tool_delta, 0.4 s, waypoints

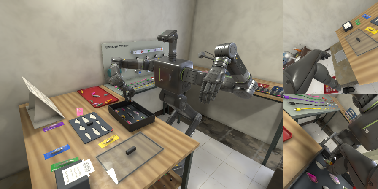R -105 538 1107, 6 100 -6, 68 0 73, 4, tips 15 33 124, 16 59 125, 6 45 63, -10 43 56, -22 42 51. L 303 296 647, 0 100 0, 65 0 76, 96, tips 15 12 123, 21 -106 124, 4 -106 125, -13 -107 122, -28 -104 102. Base. Camera 625, 0 41 91, 100 0 0

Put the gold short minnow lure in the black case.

R503497538501509522496t501508498i501492497m500500500r500500500l500500500 L500500500500500500500 B500500500
